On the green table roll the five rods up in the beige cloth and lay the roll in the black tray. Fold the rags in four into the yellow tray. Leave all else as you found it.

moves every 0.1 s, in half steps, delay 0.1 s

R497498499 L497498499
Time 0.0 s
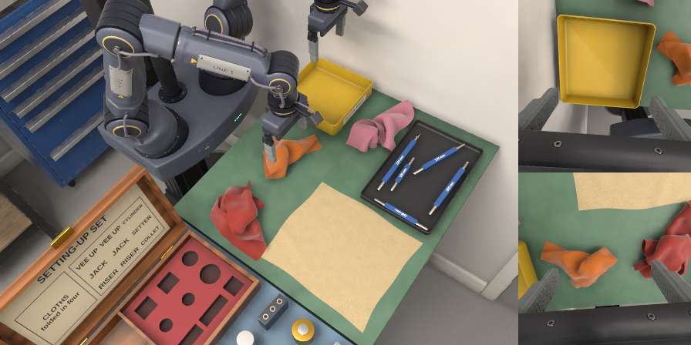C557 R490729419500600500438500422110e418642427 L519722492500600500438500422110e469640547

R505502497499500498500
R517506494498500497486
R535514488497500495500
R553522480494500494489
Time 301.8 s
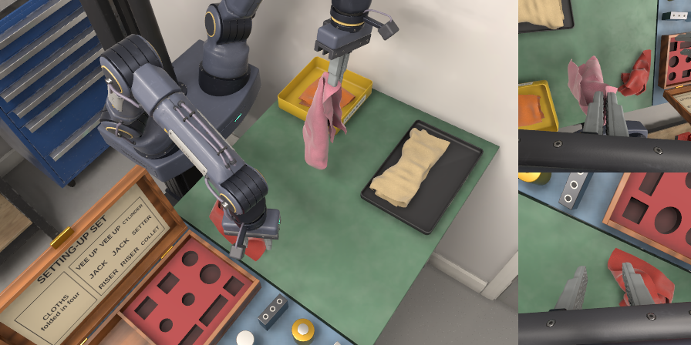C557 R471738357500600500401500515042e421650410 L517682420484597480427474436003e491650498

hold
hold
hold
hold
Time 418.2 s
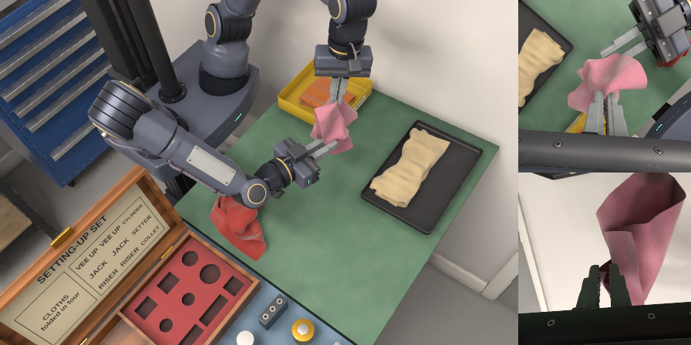C557 R517720412581509558442500581010e415659392 L518698422489598486401490503003e491648501

R499498503499500498497
R498498504500500500500
hold
hold
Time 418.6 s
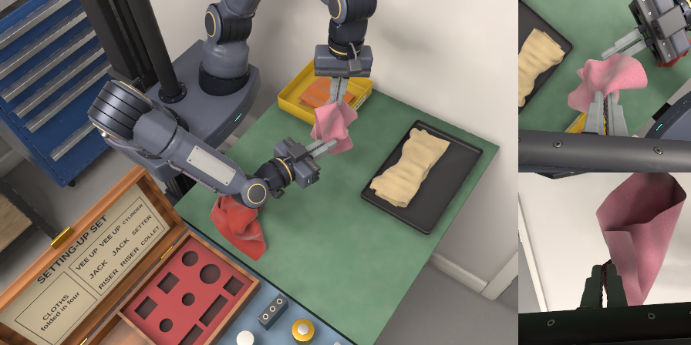C557 R517720412581509558442500581005e415659392 L518698422489598486401490503003e491648501

R498500501500500500495
hold
hold
hold
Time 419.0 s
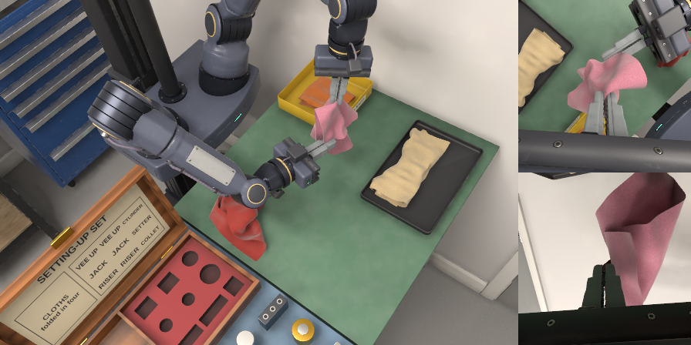C557 R517720412581509558442500581002e415659392 L518698422489598486401490503003e491648501

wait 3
R498494501497500502500 L500502504501496502500
R497488499496498505500 L505506509501492502500
R495478499492498510500 L510512517500486504500
R492474498489496513500 L515514521500482504500
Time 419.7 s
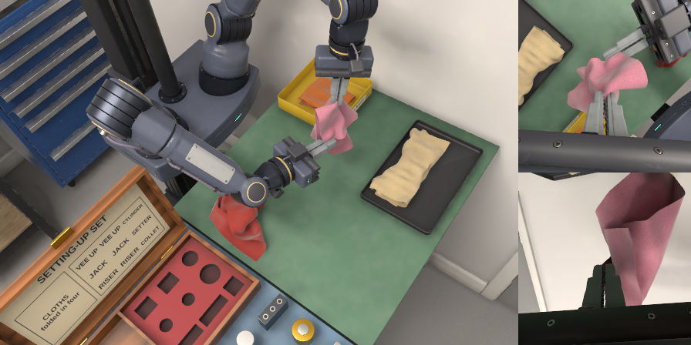C557 R516719412580512559441500581002e414657394 L519699423489598486401489499003e491648502

R491470501488494514500 L517518525500478504500
R490468499488494514500 L520520525502474503500
R492468498486494515500 L520518525500474504500
R491468496486494515500 L518518526501476506500
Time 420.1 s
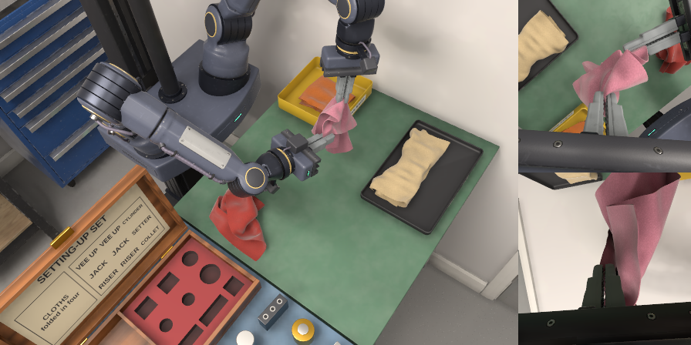C557 R515713411576525560438501579002e410651399 L523703427488598485403486483003e492648505

R491468496487494517500 L521520527500476504500
R491468496489494516500 L520520525502476503500
R492472498489494513500 L516516523502478503500
R492476498492496510500 L514514520502480503506
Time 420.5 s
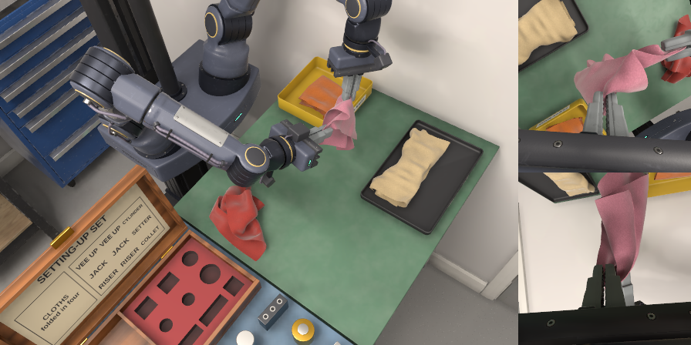C557 R514707410571537560435500576002e409648403 L527707431487598484407482469004e492647507

R492484495494498506500 L512510516504484502500
R492488495495498503500 L507504512503488501513
R491492494497498502500 L505502509503490501500
R493492497498498504500 L501500506503492501500
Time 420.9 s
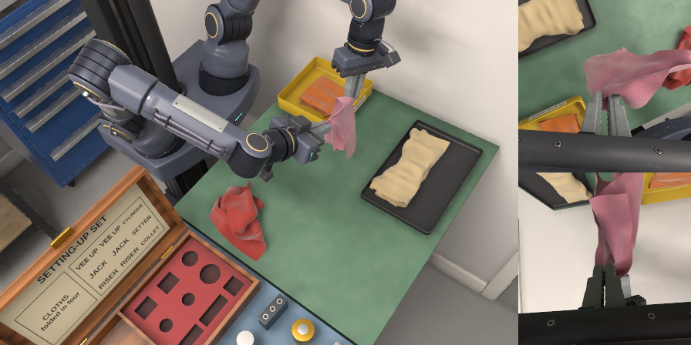C557 R513704410567544560433500575002e408647406 L529709434486598483411481458014e493647509

R496494498498498504500 L500500504503492501500
R496494498496498505500 L500500504501488502509
R492492498492498507500 L499502503502482503500
R490486495489496509500 L499502503501478506500
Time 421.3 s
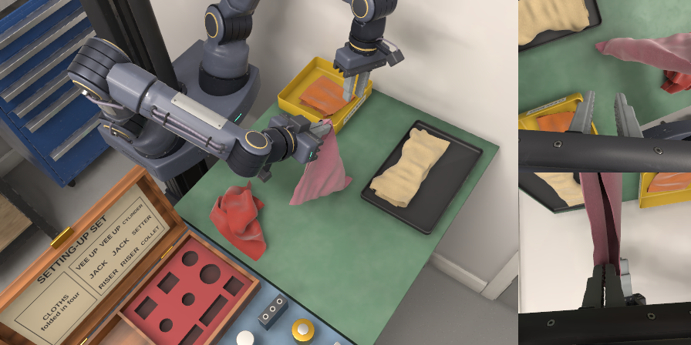C557 R512703409565547559433500574002e408647406 L529709434487598484414480452026e493647509

R487484489487496513500 L498502501501474506500
R486484488484496517500 L499502503502468508500
R484482489484496517500 L498502501503468510500
R484482489483496515500 L498504501503468510500
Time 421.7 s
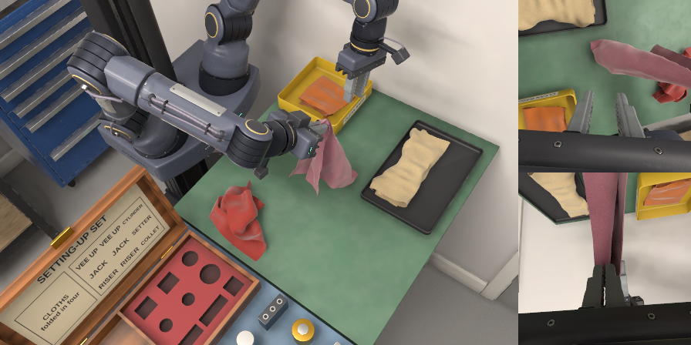C557 R510701407559558556431500572002e408645409 L530710435485597483426478437026e492647509

R486482488483496515500 L498504501502468508500
R487484489485496514500 L499504503502470508500
R490488495492496510500 L499500503501480506500
R495496499
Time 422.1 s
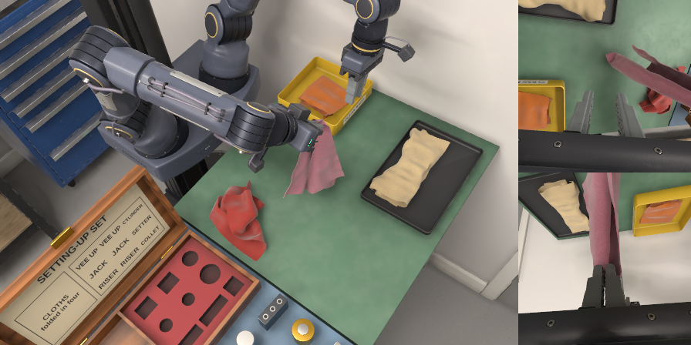C557 R507697404551570551429501570002e409644411 L530711435483597481443475421026e492647508

hold
hold
R493492497494498506500 L498502501501486502500
R488486491487496513500 L498504501501474506500
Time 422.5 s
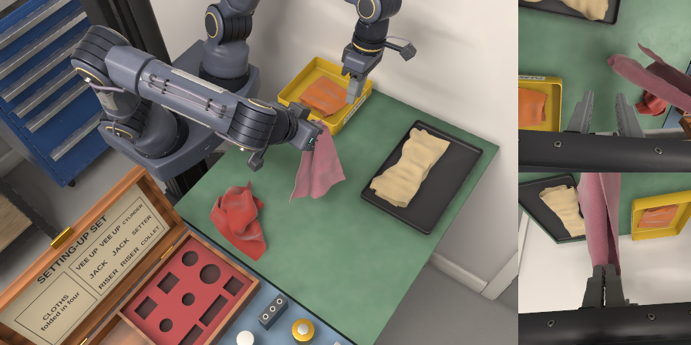C557 R507697404549571550428500569002e409644412 L530711435483597481447474419026e492647508

R486482488483496515500 L498504501502468508500
R485482486483496515500 L499502503503468510500
R483482487484496517500 L498502501503466510500
R483482487484496517500 L498502501502466508500
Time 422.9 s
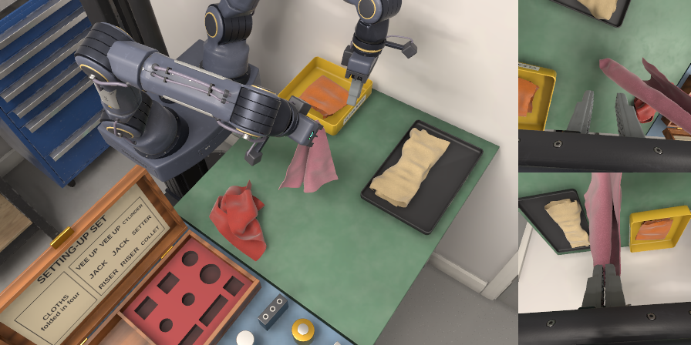C557 R504693401539581543426500567002e412644413 L530712435481596479468474409026e492647508

R484482489484496517500 L498504501502468508500
R485482490483496515500 L498504501502468511500
R487484489483496515500 L496506498503468512500
R487484489485496514500 L494506494501470513500
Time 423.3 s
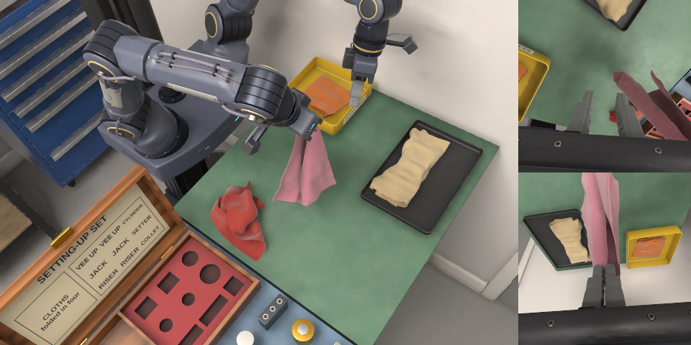C557 R501690398529589534424499565002e415645415 L530713435480595476492474404026e491647508

R488486491483496515500 L489508490500472516500
R487486494482498513500 L487510489500472519500
R488486496482498513500 L486512488498472520500
R487486494482498513500 L486512488498472520500
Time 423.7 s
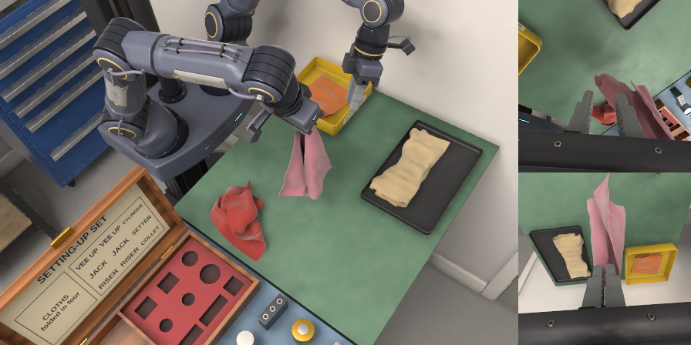C557 R499687396519595524423499564002e419645418 L528715432474592472515475404026e492647507

R489488493483498515500 L487510487500474519500
R489486493482500513500 L487512487500474519500
R489486493482500513500 L487512487498472520500
R489486493482498513500 L486510488498472520500
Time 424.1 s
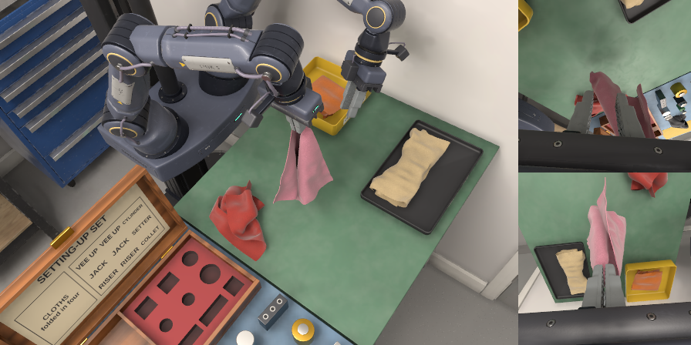C557 R497685394509599512423500564002e423646421 L526718429468588466536478409026e494648506

R489486493483498515500 L486510488500472519500
R489488493483498515500 L486510488500474519500
R487486494482498513500 L486512488498472520500
R487486494482498513500 L486510488498472520500
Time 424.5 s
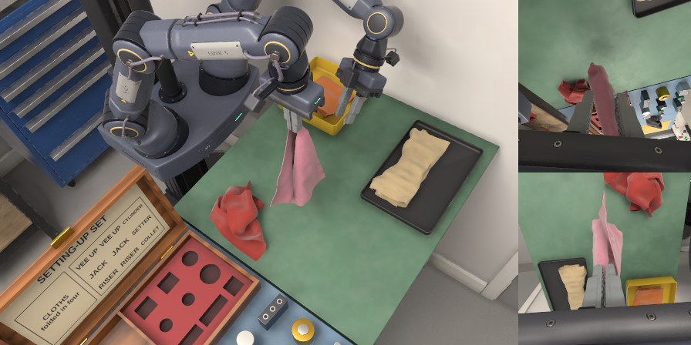C557 R495682393501600501422500563002e426647423 L524720427464584460554484417026e494648506

R489486493484498512500 L487510487500474519500
R489488493484500512500 L487508487500476519500
R491492494489500509500 L489508490499482514500
R492494498492500507500 L492504495498488508500
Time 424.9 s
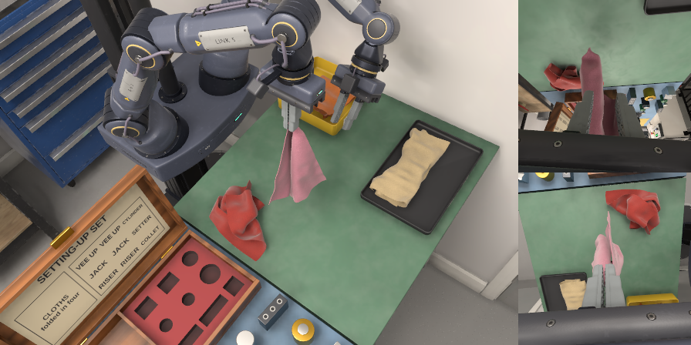C557 R493680391491599489422500562002e430648426 L521723424460578451571493430026e495649507

R495496499 L495500499499494503500
hold
L497498499500500500500
hold
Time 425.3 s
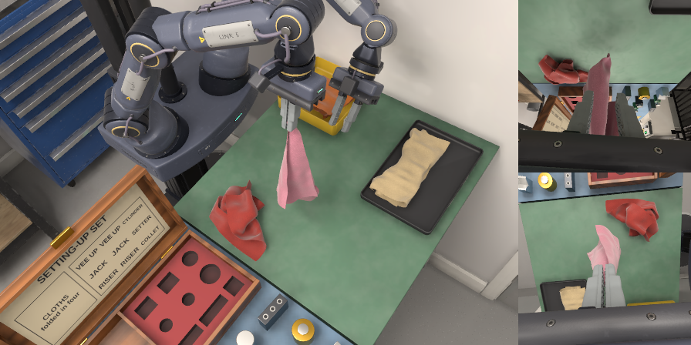C557 R493679391489598486422500562002e431648426 L521723423460577450574494433026e495649507

hold
hold
hold
R496500500
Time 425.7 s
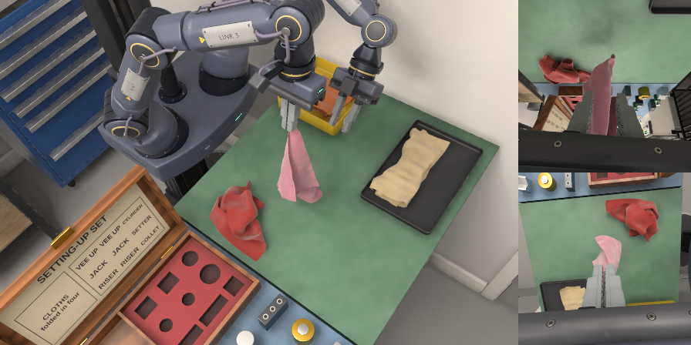C557 R493679391489598487422500562002e431648426 L521723423460577450574494433026e495649507

hold
hold
hold
hold
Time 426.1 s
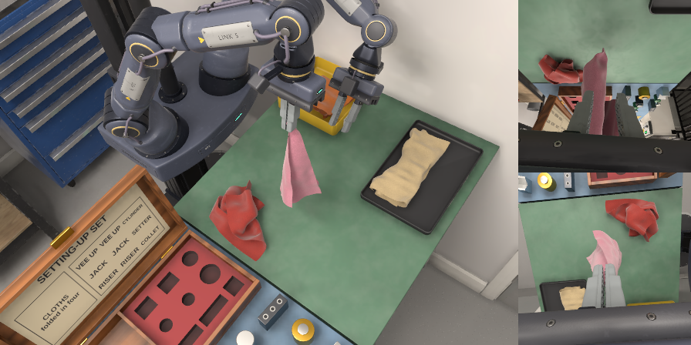C557 R492680391489598487422500562002e430648426 L521723423460577450574494433026e495649507

hold
hold
hold
hold
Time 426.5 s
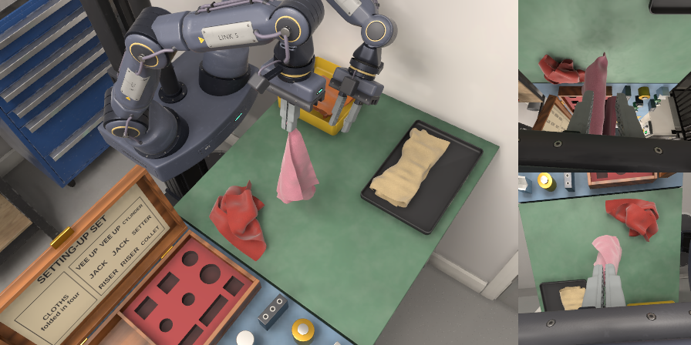C557 R492679391489598487422500562002e430648426 L521723423460577450574494433026e495649507

hold
hold
hold
hold
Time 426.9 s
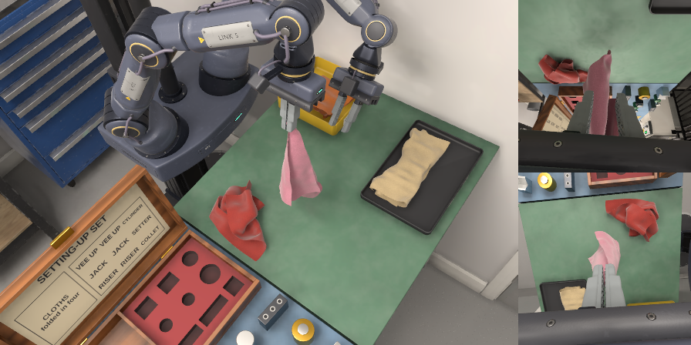C557 R492679391489598487422500562002e430648426 L521723423460577450574494433026e495649507

hold
hold
hold
hold
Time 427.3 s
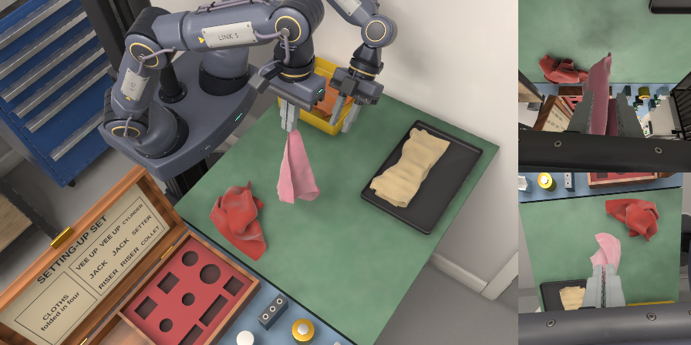C557 R492679391489598487422500562002e430648426 L521723423460577450574494433026e495649507

hold
hold
hold
hold
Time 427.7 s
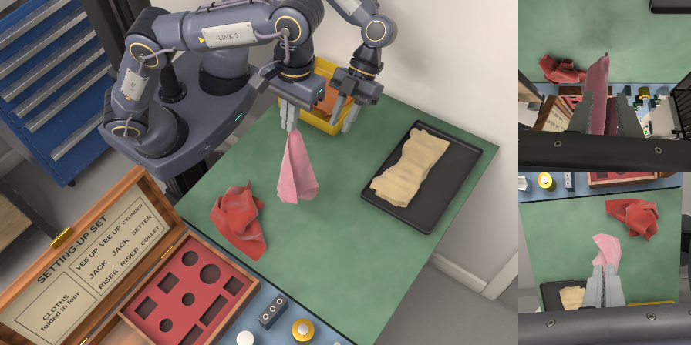C557 R492679391489598487422500562002e430648426 L521723423460577450574494433026e495649507

hold
hold
hold
hold
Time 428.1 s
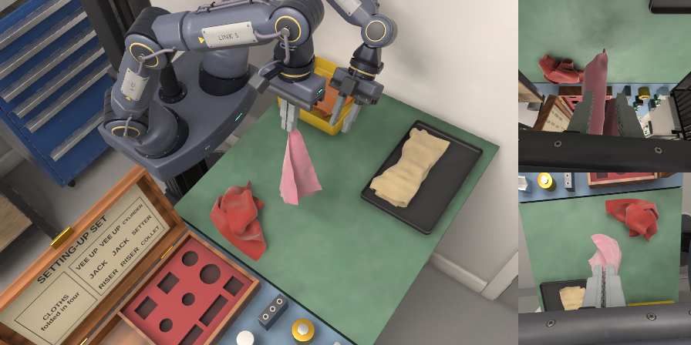C557 R492679391489598487422500562002e430648426 L521723423460577450574494433026e495649507

hold
hold
hold
hold
